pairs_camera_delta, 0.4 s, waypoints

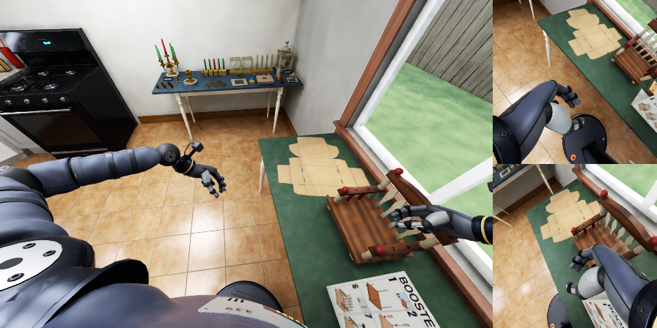R 442 163 484, -75 36 56, 51 -23 83, 28, tips 15 25 124, 24 68 125, 7 69 125, -10 40 66, -21 39 60. L -103 103 628, 48 87 11, -34 30 -89, 27, tips 15 -25 124, 24 -68 125, 6 -68 125, -10 -40 66, -22 -39 59. Base. Head 14 49. Camera 877, 0 -65 -76

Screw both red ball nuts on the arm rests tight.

R: position x=+1 y=+0 z=+0 thumb thumb_x=+0 thumb_y=+0 thumb_z=+0 index index_x=+0 index_y=+0 index_z=+0 middle middle_x=+0 middle_y=+0 middle_z=+0 ring ring_x=+0 ring_y=+0 ring_z=+0 little little_x=+0 little_y=+0 little_z=+0 | L: position x=+0 y=+0 z=+0 grip=-1 thumb thumb_x=+0 thumb_y=-1 thumb_z=+0 index index_x=+0 index_y=+0 index_z=+0 middle middle_x=+0 middle_y=+0 middle_z=+0 ring ring_x=+0 ring_y=+0 ring_z=+0 little little_x=+0 little_y=+0 little_z=-1 | base forward=+117 left=+1 turn_left=+0.6 | head pan=+0.1 tilt=+0.0
